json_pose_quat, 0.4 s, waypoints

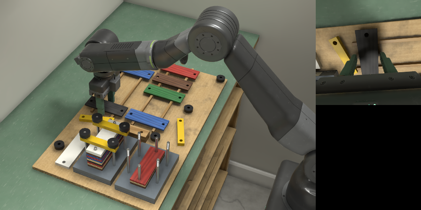R 723 -30 33, 0 0 -100, 1 -100 0, 56. Base. Camera 153 911 1008, 29 -69 -66, -91 -41 3
{"arm": {"position": [0.723, -0.030, 0.033], "rotation": [0.002, -1.000, -0.005, 0.000], "gripper": 0.056}, "base": [0.000, 0.000, 0.000]}

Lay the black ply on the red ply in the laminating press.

{"arm": {"rotation": [0.002, -1.000, -0.006, 0.000], "gripper": 0.033}, "base": [0.000, 0.000, 0.001]}
